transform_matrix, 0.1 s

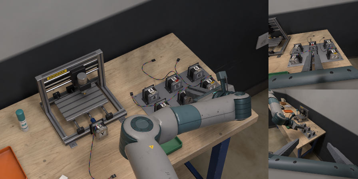R 505 -501 256, 68 52 -52, 66 -74 12, 128. L 684 -190 73, 84 0 -55, 0 -100 0, 10. Camera -83 489 1236, 57 -34 -75, -53 -85 -2
right matrix: 0.318 0.662 0.678 0.505 0.428 -0.739 0.521 -0.501 0.846 0.124 -0.518 0.256; gripper: 0.128
left matrix: 0.549 0.002 0.836 0.684 0.005 -1.000 -0.001 -0.190 0.836 0.004 -0.549 0.073; gripper: 0.010

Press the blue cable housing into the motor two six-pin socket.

right matrix: 0.318 0.662 0.678 0.506 0.428 -0.739 0.520 -0.501 0.846 0.125 -0.519 0.255
left matrix: 0.560 0.002 0.829 0.684 0.003 -1.000 0.000 -0.190 0.829 0.002 -0.560 0.072
